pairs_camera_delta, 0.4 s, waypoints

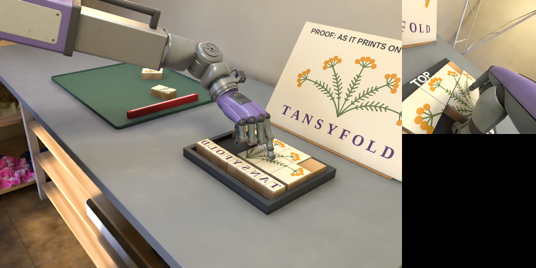R 120 36 810, 17 96 24, 60 9 -79, 41, tips 14 4 122, 15 87 122, 7 33 79, -8 30 70, -17 31 64. Base. Camera 443, 2 -89 -46

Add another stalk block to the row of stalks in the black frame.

position x=-1 y=-12 z=-4 rotation rx=+0.3 ry=-0.1 rz=+0.2 grip=-2 thumb thumb_x=+0 thumb_y=+4 thumb_z=+0 index index_x=+0 index_y=+1 index_z=+1 middle middle_x=+0 middle_y=+3 middle_z=+7 ring ring_x=-1 ring_y=+2 ring_z=+7 little little_x=-1 little_y=+2 little_z=+4 | base forward=+0 left=+0 turn_left=-0.1
